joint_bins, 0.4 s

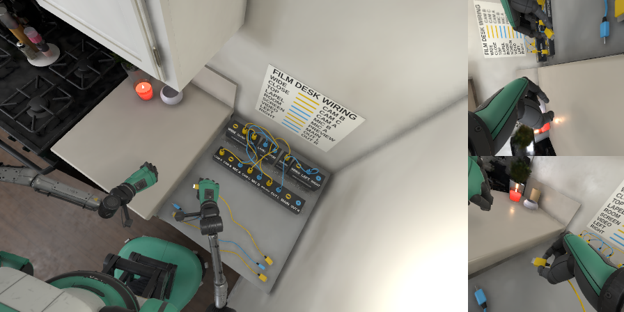R joints 6 32 -6 127 37 -63 19, 480 -164 97, 23 32 -92, 94 18 29, 7, tips 16 31 124, 15 61 125, 6 45 63, -10 43 56, -22 42 50. L joints 113 31 -121 128 27 -70 47, 476 47 134, 61 43 -67, -58 82 0, 10, tips 15 -29 124, 15 -64 126, 6 -44 74, -10 -40 66, -21 -39 59. Torso joints 289. Base. Camera 285 -280 1028, 36 2 -93, 27 -96 8

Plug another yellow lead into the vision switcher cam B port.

163 147 111 100 148 139 73 0 129 133 126 129 123 125 128 128 128 128 128 128 128 128 128 128 128 128 128 128 128 128 25 128 128 128 128 128 128 128 128 128 128 128 128 128 128 128 128 128 128 128
